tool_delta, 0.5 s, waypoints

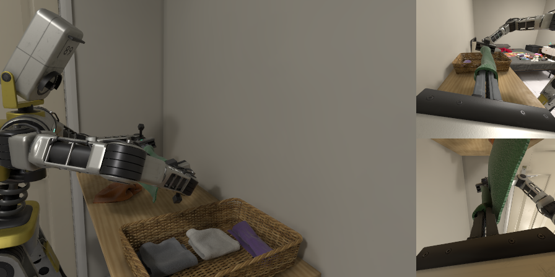R -150 319 998, -45 0 89, -87 23 -44, 4. L -255 319 1205, 45 0 -89, -87 23 -44, 4. Base. Camera 532, 1 21 98, 100 -4 0

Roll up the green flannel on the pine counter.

R504500501499500543496 L495500499500500457498 B500500500
